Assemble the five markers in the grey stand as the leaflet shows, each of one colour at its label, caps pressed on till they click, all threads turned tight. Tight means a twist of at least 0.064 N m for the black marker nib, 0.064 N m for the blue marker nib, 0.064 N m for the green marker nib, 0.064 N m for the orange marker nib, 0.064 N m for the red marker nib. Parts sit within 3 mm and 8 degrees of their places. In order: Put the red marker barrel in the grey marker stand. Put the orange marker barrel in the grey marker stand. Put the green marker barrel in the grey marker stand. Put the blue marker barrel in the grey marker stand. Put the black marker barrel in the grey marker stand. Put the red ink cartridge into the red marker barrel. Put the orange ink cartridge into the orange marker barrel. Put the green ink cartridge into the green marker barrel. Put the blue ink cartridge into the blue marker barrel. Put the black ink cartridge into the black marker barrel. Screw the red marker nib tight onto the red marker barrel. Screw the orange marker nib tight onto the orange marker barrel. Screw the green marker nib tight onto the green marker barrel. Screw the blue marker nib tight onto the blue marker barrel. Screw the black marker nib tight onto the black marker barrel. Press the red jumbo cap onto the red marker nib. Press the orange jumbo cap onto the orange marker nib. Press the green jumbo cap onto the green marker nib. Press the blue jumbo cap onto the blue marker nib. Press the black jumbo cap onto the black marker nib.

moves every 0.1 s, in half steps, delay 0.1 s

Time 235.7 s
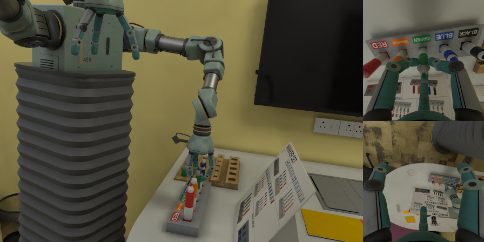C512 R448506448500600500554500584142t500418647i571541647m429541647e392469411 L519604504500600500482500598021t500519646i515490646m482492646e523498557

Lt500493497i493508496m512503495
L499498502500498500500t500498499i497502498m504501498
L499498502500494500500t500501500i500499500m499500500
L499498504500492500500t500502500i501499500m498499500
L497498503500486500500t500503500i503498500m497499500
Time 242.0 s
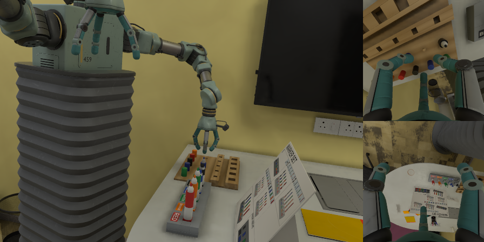C512 R448506448500600500554501584142t500418647i571541647m429541647e392469411 L533606591500600499507499400047t500532646i527484646m472485646e512504643

L511538578502402501500
L506538552501418498500
L502528528501444498500
L499514512
L499502502500490500500
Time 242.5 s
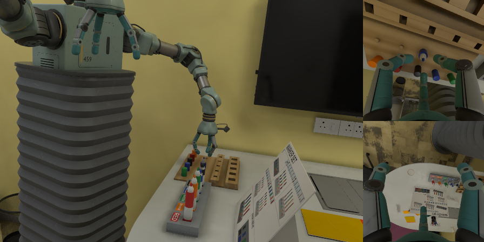C512 R448506448500600499554501584142t500418647i571541647m429541647e392469411 L535614603500600500560500420047t500532646i527484646m472485646e508507648

hold
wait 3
L496496499
L497496497
L497496497
hold
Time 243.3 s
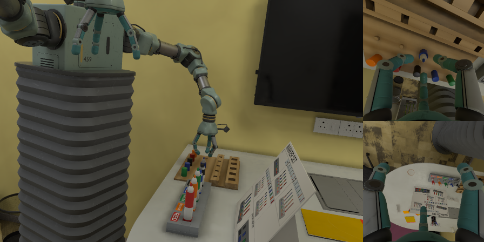C512 R448506448500600499554501584142t500418647i571541647m429541647e392469411 L535614603500600499561500421047t500532646i527484646m472485646e508507648

hold
L496500499
L494514500t500496500i496503500m503501500
L491530502
L493548502t500496500
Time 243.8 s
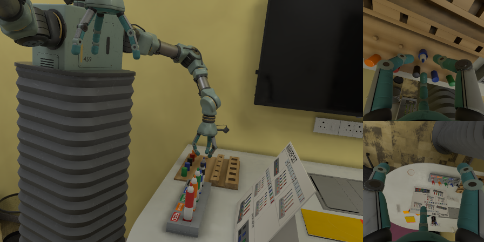C512 R448506448500600499554501584142t500418647i571541647m429541647e392469411 L535616603500600499561500421043t500529646i525485646m474485646e508508647

L496556501t500496500i496502500m503502500
L498550499t500496500i496502500m503502500
L498534499t500496500
L498516499t500496500i496502500m503502500
Lt500496500i496502500m503501500
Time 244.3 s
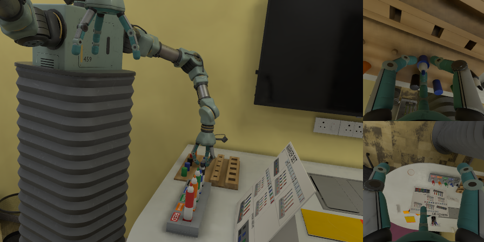C512 R448506448500600499554501584142t500418647i571541647m429541647e392469411 L534627603500600500561500421032t500523646i520488646m478487646e510514642

Lt500496500i496502500m503501500
Lt500496500i496502500m503502500
Lt500496500i496502500m503502500
Lt500496500i496503500
Lt500499500i499501500m501500500
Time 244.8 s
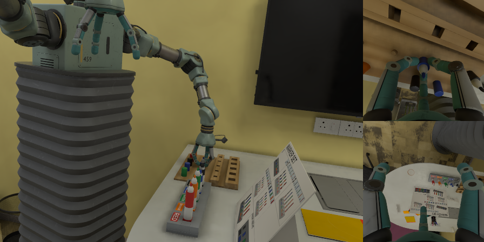C512 R448506448500600499554501584142t500418647i571541647m429541647e392469411 L534627603500600499561500421023t500518647i516490647m481489646e510514642

Lt500496498i494504497m506503498
Lt500492496i489507494m511506495
Lt500490495i487508492m513508493
hold
Lm512507494
Li488506494
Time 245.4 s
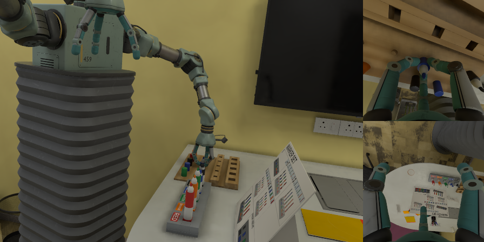C512 R448506448500600499554501584142t500418647i571541647m429541647e392469411 L534627603500600499561500421020t500517646i514492646m482490646e510514642

L498494499
L498474499
L496448499500496500500
L496418491500478500500
L493400475500454500500e491458522
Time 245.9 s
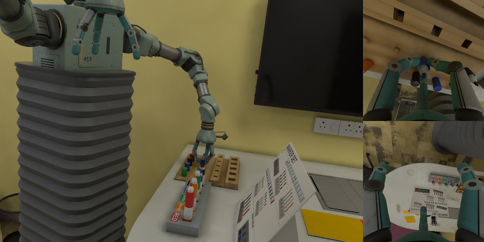C512 R448506448500600499554501584142t500418647i571541647m429541647e392469411 L534619602500600499564500423020t500517646i514492646m482490646e509510646

L489400445500428500500e506464502
L485414414500410500500e521482477
L482436391502400501500
L481452378502396501500
L481464374499394502500
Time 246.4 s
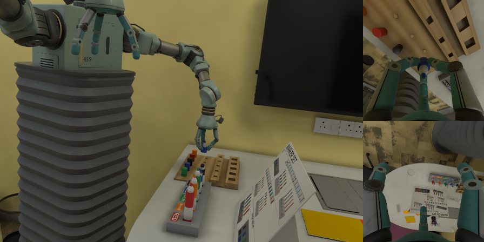C512 R448506448500600499554501584142t500418647i571541647m429541647e392469411 L531601583500600500598500481020t500517646i514492646m482490646e513507641

L481468374499394502500
L478470375500394500500
L478468375500396500500
L478468375500396500500e536526396
L481468374498394499500e532522391
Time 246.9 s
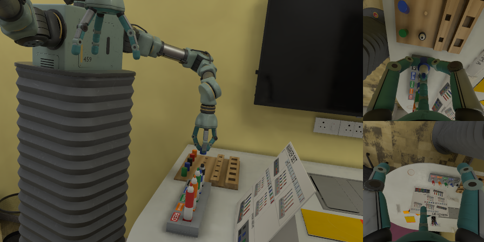C512 R448506448500600499554501584142t500418647i571541647m429541647e392469411 L527595554500600500580500560020t500517646i514492646m482490646e522513620

L481470374500394500500e525528386
L480476375500394500500e516532386
L480492384500396500500i488505494
L482510397498398499500
L487528430498410499500
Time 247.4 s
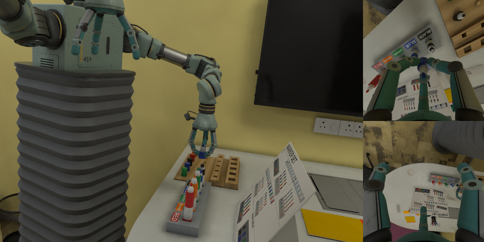C512 R448506448500600500554501584142t500418647i571541647m429541647e392469411 L523592526500600500509500600020t500517646i514491646m482490646e525521595

L493536460498426499500
L498526487500456500500
L498512499500480500500
hold
hold
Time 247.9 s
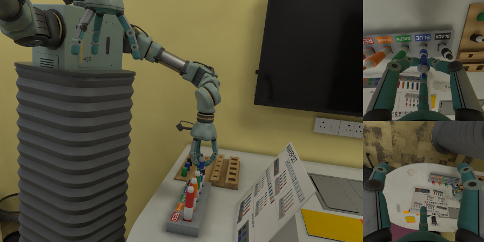C512 R448506448500600500554501584142t500418647i571541647m429541647e392469411 L522597521500600500474500597020t500517646i514491646m482490646e523527590

hold
hold
hold
hold
L499498504
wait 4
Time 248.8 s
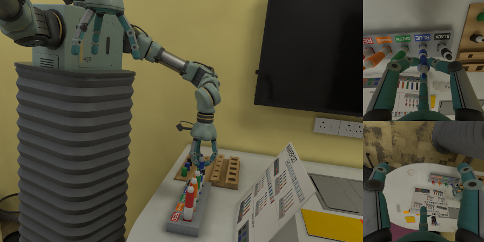C512 R448506448500600500554501584142t500418647i571541647m429541647e392469411 L522597521500600500475500597020t500517646i514491646m482490646e523527591

L498500501
L496504499501500498500
L496508499
L498510501
L499512502
L498512501
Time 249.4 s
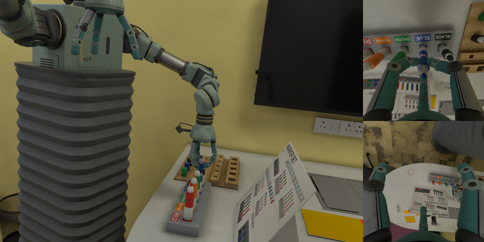C512 R448506448500600500554501584142t500418647i571541647m429541647e392469411 L522599521501600501475500597020t500517646i514491646m482490646e523529590

L498512501
L498510501
L499510502
L499508502
hold
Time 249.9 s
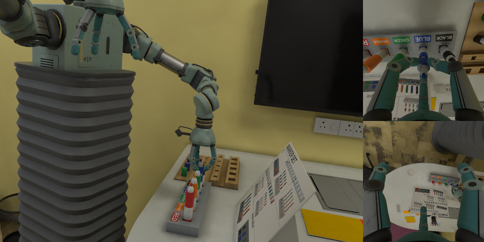C512 R448506448500600500554501584142t500418647i571541647m429541647e392469411 L522602521501600501475500597020t500517646i514491646m482490646e522530590

hold
hold
L499500504500544500500
L499500504500590500500
L501498504500620500500
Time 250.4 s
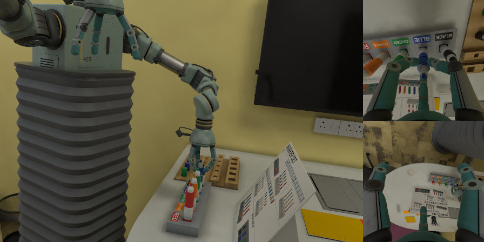C512 R448506448500600500554501584142t500418647i571541647m429541647e392469411 L522603521501600500499500600020t500517646i514491646m482490646e522529590

L501498504500626500500
L501498504500626500500
L501498502500626500500e513462485
L501498502500626500500
L502498501500626500500
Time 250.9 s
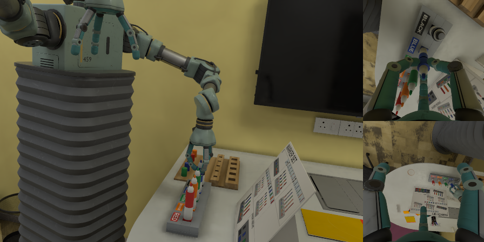C512 R448506448500600500554501584142t500418647i571541647m429541647e392469411 L522603521501600500584500555020t500517646i514491646m482490646e525520588

L502498501500626500500
L500498500500626500500
L500498500500626500500
L500498500500626500500
L500498500498626499500
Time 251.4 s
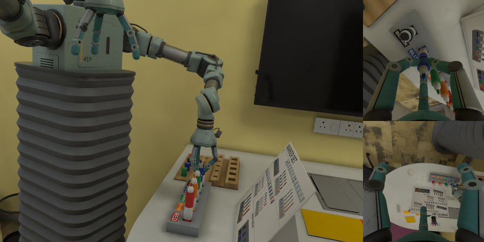C512 R448506448500600500554501584142t500418647i571541647m429541647e392469411 L523603521500600500591500459020t500517646i514491646m482490646e527513585

L500498500498626499500e505468476
L498498499500628500500
L498498499500628500500
L498498499500626500500
L498498499500626500500
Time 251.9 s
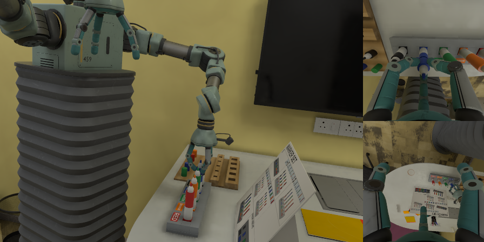C512 R448506448500600500554501584142t500418647i571541647m429541647e392469411 L523603520499600499513500401020t500517646i514491646m482490646e528506580

L496498499500626500500
L496498501500626500500
L496498501500626500500
L496498501500626500500
L496498501500628500500
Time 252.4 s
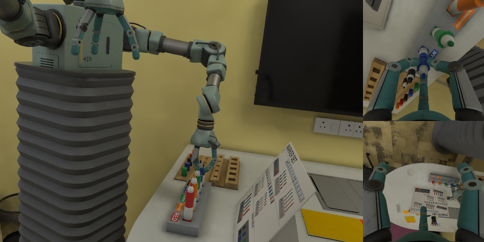C512 R448506448500600500554501584142t500418647i571541647m429541647e392469411 L523603520499600500424500435020t500517646i514491646m482490646e528501576

L495498503500628500500m513507493e498498491
L494498505500626500500
L496498505500626500500e499508502
L496498505500626500500
L496498505500626500500e500506500
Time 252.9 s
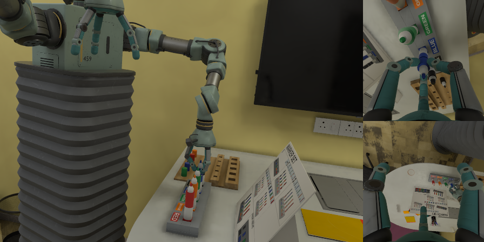C512 R448506448500600500554501584142t500418647i571541647m429541647e392469411 L522603520500600501405500530020t500517646i514491646m482490646e528500575

L496498505500626500500
L499498504500626500500
L499498504500628500500
L499498504500620500500e495468467
L499498504500582500500
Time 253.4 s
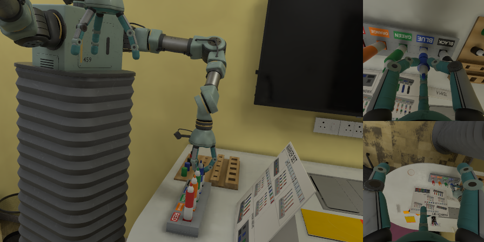C512 R448506448500600500554501584142t500418647i571541647m429541647e392469411 L522603521500600500474500596020t500517646i514491646m482490645e528496572

Le497482476
L499498502500510500500
hold
hold
L499498504500496500500t499494497i492504496m511505495
